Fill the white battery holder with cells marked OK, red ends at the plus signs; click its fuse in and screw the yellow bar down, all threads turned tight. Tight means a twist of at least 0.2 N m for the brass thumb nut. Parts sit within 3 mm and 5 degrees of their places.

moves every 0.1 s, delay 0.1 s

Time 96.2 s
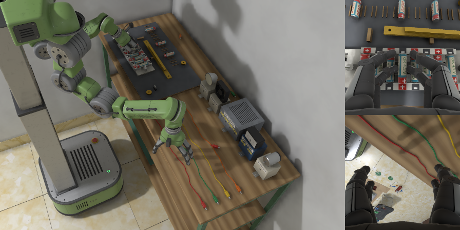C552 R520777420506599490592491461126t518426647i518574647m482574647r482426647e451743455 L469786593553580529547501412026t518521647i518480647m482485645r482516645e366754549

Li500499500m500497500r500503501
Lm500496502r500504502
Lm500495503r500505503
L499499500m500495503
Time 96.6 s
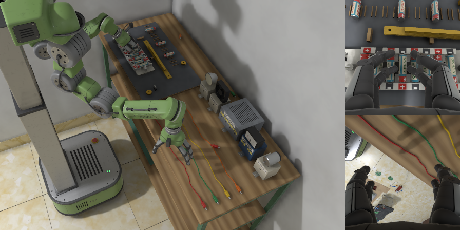C552 R520777420506599490592491461126t518426647i518574647m482574647r482426647e451743455 L469786593553580529547501412030t518523647i518477647m482482644r482519644e366754549

L499499500m500495503r500504502
L499496500m500494502r500505502
L499493500m500493502
L499487501
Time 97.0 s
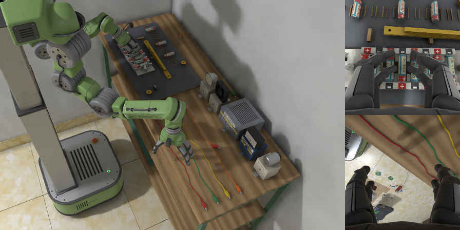C552 R520777420506599490592491461126t518426647i518574647m482574647r482426647e451743455 L469785593553580529547501412030t518523647i518477647m482479646r482521646e366754549

L499483501m500499500r500500499
L499482500m500502499r500499499
L499485500
L499491500
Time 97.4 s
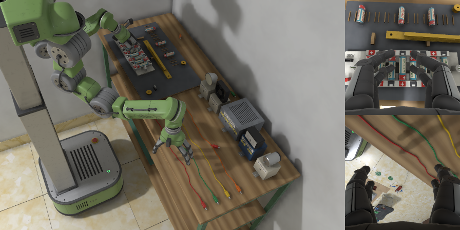C552 R520777420506599490592491461126t518426647i518574647m482574647r482426647e451743455 L469779593553580529547501412030t518523647i518477647m482475647r482523646e367753550

hold
L499499500
hold
hold
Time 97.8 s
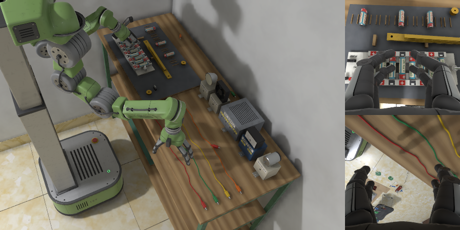C552 R520777420506599490592491461126t518426647i518574647m482574647r482426647e451743455 L469777593553580529547501412030t518523647i518477647m482477646r482523646e368753550

hold
hold
hold
hold
